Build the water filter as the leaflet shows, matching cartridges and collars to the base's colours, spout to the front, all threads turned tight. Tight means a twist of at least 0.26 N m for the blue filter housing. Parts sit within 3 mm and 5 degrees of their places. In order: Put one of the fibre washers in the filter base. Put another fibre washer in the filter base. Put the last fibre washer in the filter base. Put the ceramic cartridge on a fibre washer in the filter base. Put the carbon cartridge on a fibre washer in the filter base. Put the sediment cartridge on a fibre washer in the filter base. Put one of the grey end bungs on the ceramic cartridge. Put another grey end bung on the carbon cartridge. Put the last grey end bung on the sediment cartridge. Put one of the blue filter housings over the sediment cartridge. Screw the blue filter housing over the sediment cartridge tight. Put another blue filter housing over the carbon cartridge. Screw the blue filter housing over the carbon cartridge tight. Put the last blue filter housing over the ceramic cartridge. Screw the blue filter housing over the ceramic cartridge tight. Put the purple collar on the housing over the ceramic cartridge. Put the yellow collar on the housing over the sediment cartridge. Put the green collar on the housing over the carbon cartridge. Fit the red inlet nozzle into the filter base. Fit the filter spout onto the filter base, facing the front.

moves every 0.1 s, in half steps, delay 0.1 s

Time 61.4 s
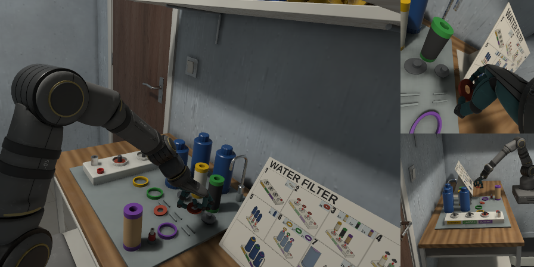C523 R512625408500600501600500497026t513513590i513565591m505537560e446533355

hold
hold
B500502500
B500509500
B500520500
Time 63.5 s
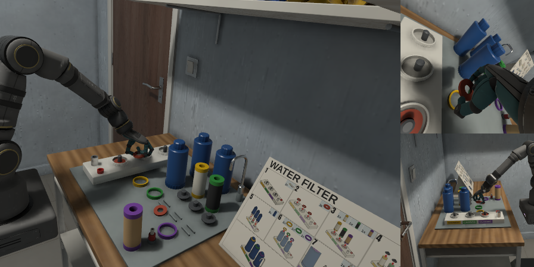C523 R456625478500600501600500497026t513513590i513565591m505537560e390533425

B500519500
hold
hold
hold
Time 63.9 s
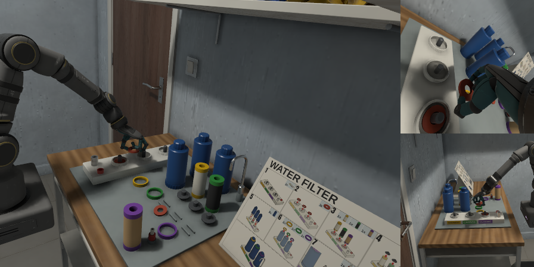C523 R451625485500600500600500497026t513513590i513565591m505537560e385533432

hold
hold
hold
hold
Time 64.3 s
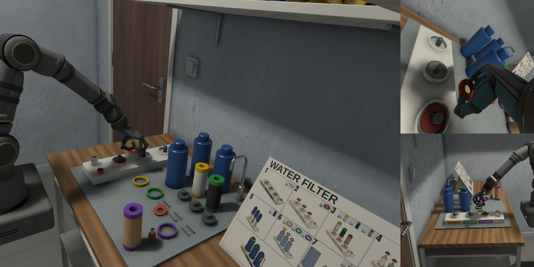C523 R451625485500600501600500497026t513513590i513565591m505537560e385533432

R514496518500504500500
R529492538500510500500
R548486562500514500500
R560480579500516500500
R566480589500514500500
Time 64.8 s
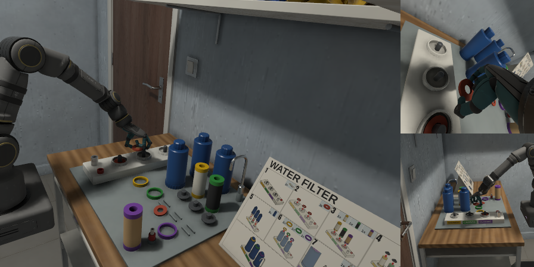C523 R455624490500600500600500492026t513513590i513565591m505537560e387536436

R571484594500512500500
R572494593500508500500
R572502591
R564518579502502499500
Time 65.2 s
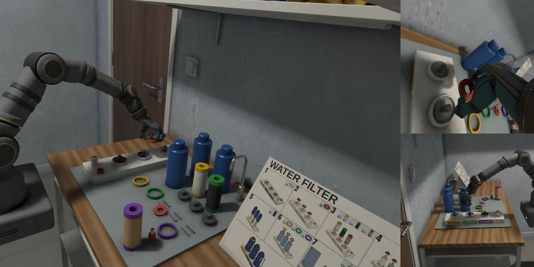C523 R467621506500600500599500484026t513513590i513565591m505537560e396547449

R554530564502504499500
R539538544
R525538528502506499500
R513526514
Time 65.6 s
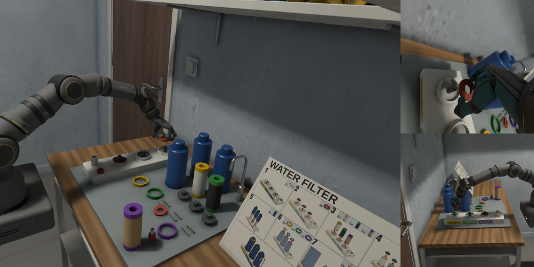C523 R477625518499600500598501482026t513513590i513565591m505537560e404563458

R506512504
hold
hold
hold
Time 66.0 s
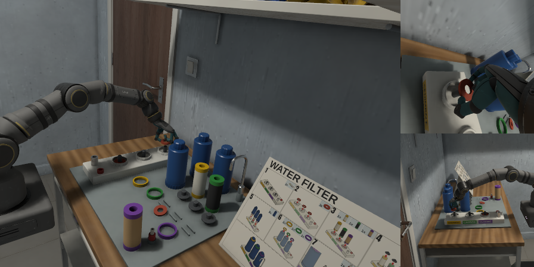C523 R478629520500600500598500480026t513513590i513565591m505537560e406568460

hold
hold
hold
R501498497
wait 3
R500508500
R500518500
R500528500
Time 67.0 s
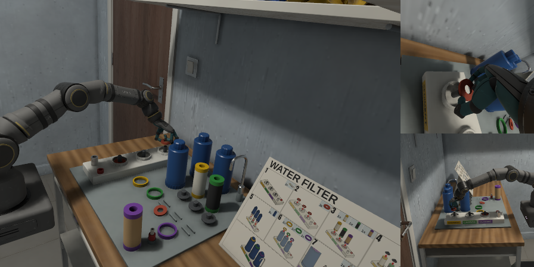C523 R478629519500600500598500480026t513513590i513565591m505537560e406568459

R502530499
R502528499
R502524499
hold
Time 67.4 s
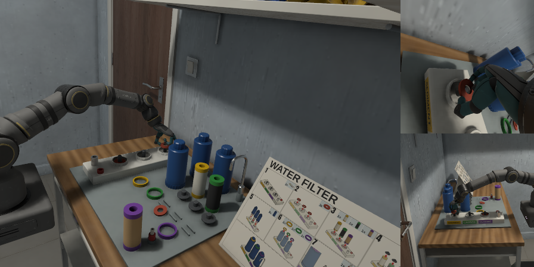C523 R478634520500600500598500480026t513513590i513565591m505537560e406570460

Rt500499500i500501500
Rt500498500i500502500
R501500497i500502500
Rt500497501i500503500
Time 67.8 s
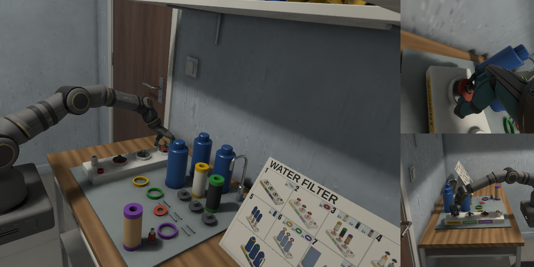C523 R478636520500600500598500480027t513512591i513566591m505537560e406571461

Ri499503501m500500501
Rt499498501
Rm500500502
hold
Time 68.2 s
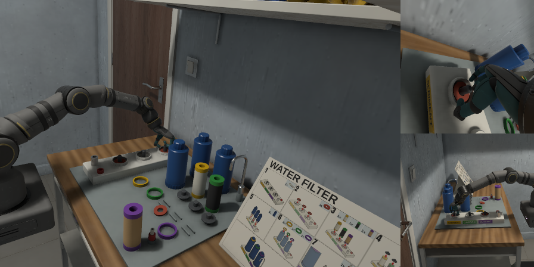C523 R478636520500600500598500480032t513509592i513570592m505537562e406571461

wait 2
R499480498
R496460491500502500500t500499501i500501501
R488442466502508499500
R480436437502516499500
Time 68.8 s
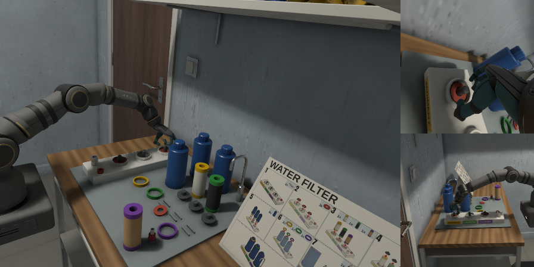C523 R478632519500600500598500480032t512508592i512571592m505537562e406569460

R470430409504522500500
R464428396506526499500
R464430385506528499500
R468438379506530499500
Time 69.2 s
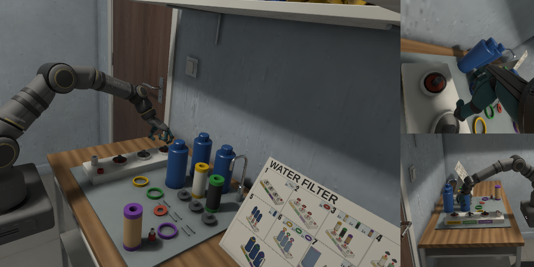C523 R473620504501600504595500468033t512508593i513571593m505537562e399552453

R480450372506532499500
R493466366508536499500
R509488363508536499500
R521512365508534499500
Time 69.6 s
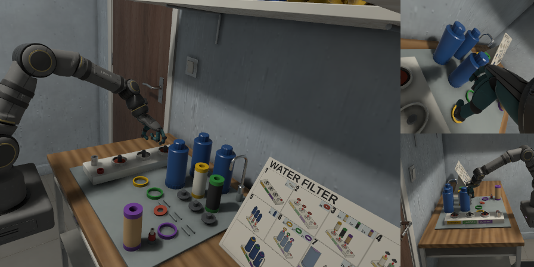C523 R469612483503600508587501450033t512508593i513571593m505537562e392539440

R531534369506530498500
R536550376504526498500
R539562383504522498500
R541568387504518498500
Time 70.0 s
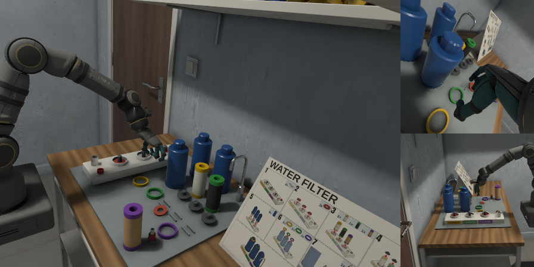C523 R474618460506599511577503436033t512508593i513571593m505537562e391535432

R542572390504516498500
R541574393503516497500
R538570401503516497500
R533564414503516497500
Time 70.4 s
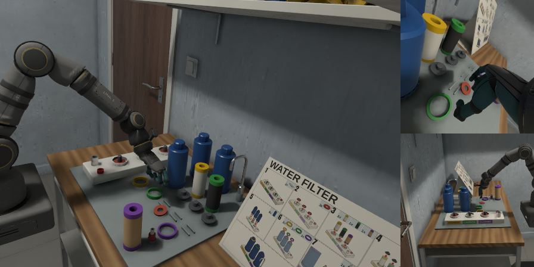C523 R481631442508599513570503429033t512508593i513571593m505537562e396537433

R526552434503514497500
R519540453502514499500
R511522474
R505510487
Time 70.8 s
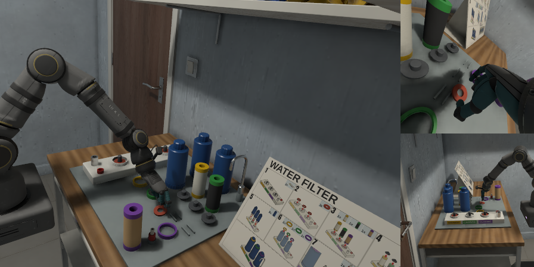C523 R486640431511598514563504423033t512508593i513571593m505537562e403541436

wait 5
R501500502
hold
R501500502
hold
hold
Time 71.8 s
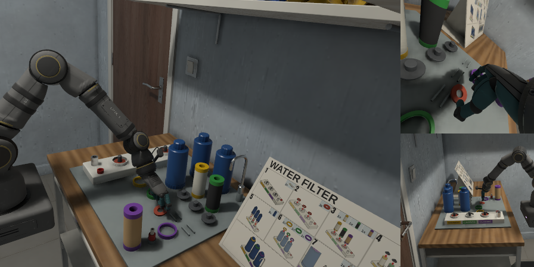C523 R486640430511598514563504422033t512508593i513571593m505537562e404542436

R501518502502500499500
R502536504
R502546504
R501542502e516522517
R500526500e510514509
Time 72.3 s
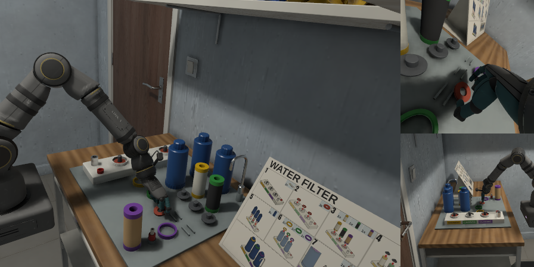C523 R486645430511598514563504422033t512508593i513571593m505537562e406544438

Re505506502
hold
R500502500t500502498i500497499
Rt501508498i501492499
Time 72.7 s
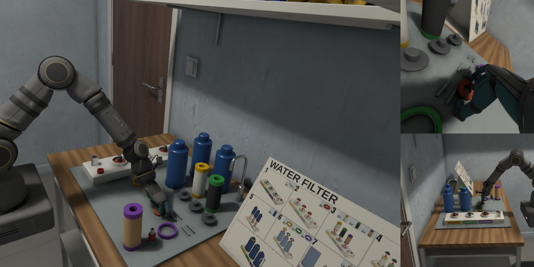C523 R486648431511598514563504422033t512508593i513571593m505537562e407546440

R500502500t501512498i501488499
Rt501506500i500499500
Rt500500499i500500499m500500499
Rm500500498
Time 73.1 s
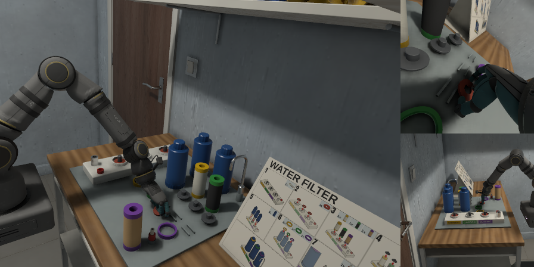C523 R486648431511598514563504422025t513514591i513566592m505537562e407546440

hold
hold
R502492499m500500499
R500482500
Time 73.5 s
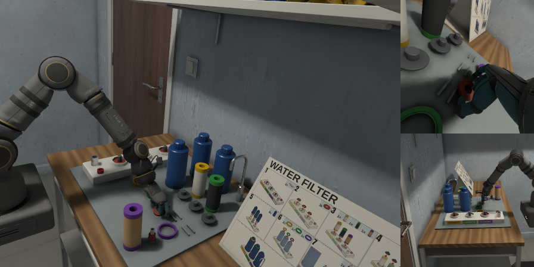C523 R486649431511598514563504422026t513513590i513566591m505537560e407546440

R499474503
R497470508
R491462530498500501500
R482454555496500502500
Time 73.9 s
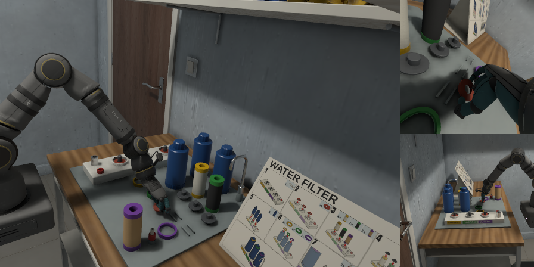C523 R486644431511598514563504422026t513513590i513566591m505537560e405544438

R473444585495500504500
R465438602495500504500
R461438612493500505500
R459442618493500505500
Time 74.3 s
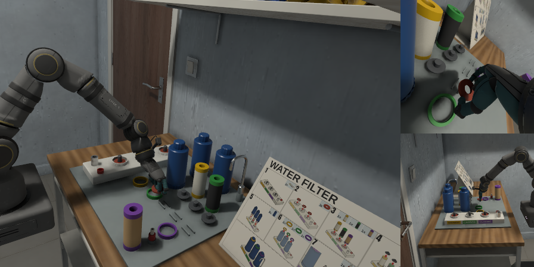C523 R481635445510599512562503422026t513513590i513566591m505537560e400541438

R454460622493500505500
R451476625494500507500
R448490627494500507500
R448494627494500507500
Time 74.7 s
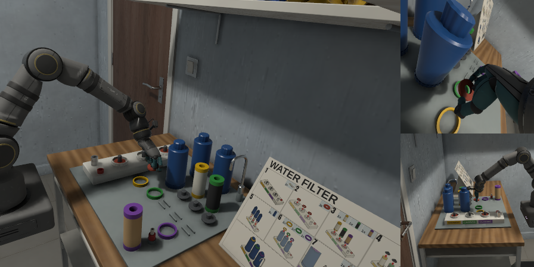C523 R473628467507599508562502422026t513513590i513566591m505537560e396542442

R447498625493500505500
R448498622493500505500
R451500614493500505500
R458502601496500506500
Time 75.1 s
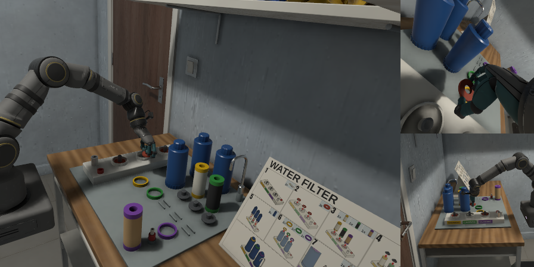C523 R464627488503600503562501422026t513513590i513566591m505537560e395549451

R467504580496500506500
R475506559
R484504535
R494502516498498501500
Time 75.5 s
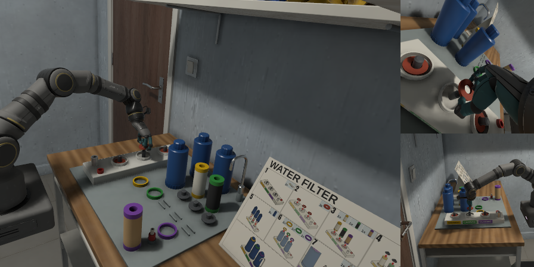C523 R458628502500600501562500422026t513513590i513566591m505537560e395558459

hold
R502500499500500500500
hold
hold
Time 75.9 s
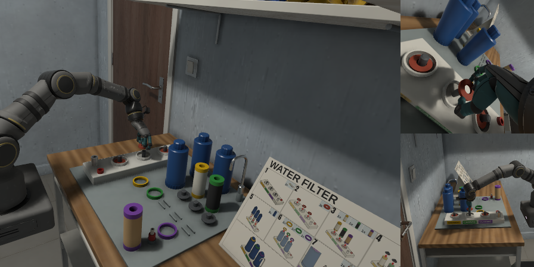C523 R457628503500600500562500422026t513513590i513566591m505537560e395560460

R506508498
R506518498
R506526499
R504530498
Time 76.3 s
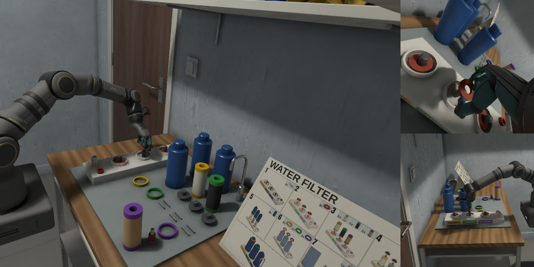C523 R458630503500600500562500422026t513513590i513566591m505537560e396560460

R502528499
R501526497
R500516500
Rt500499500i500501500
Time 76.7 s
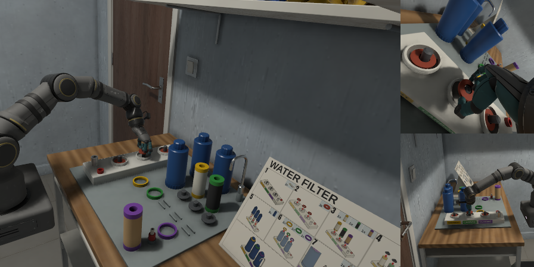C523 R458635503500600500562500422026t513513590i513566591m505537560e396562461

R502502499t500498500i500502500
Rt500497501i500503500
hold
Ri500502501m500500501
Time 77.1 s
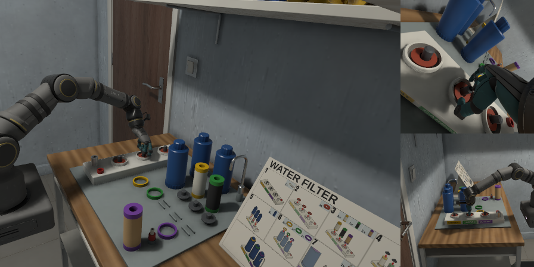C523 R458636503500600501562500422029t513511591i513569591m505537560e396563462

Rm500500502
Rt500499500
hold
Rm500500501
hold
Rm500500501
hold
hold
Rm500500501
R501500497
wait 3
R501482497
R503462492
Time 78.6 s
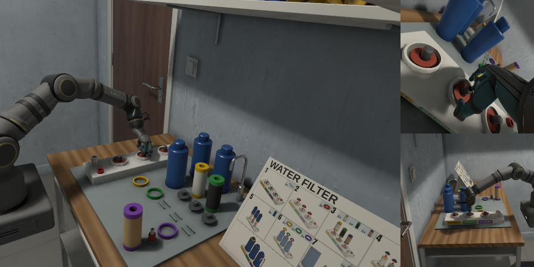C523 R458636503501600501562500422032t513509591i513570592m505536562e396563461

R510446467500498500500e499454472
R517442438
R528444408
R533448390500498500500
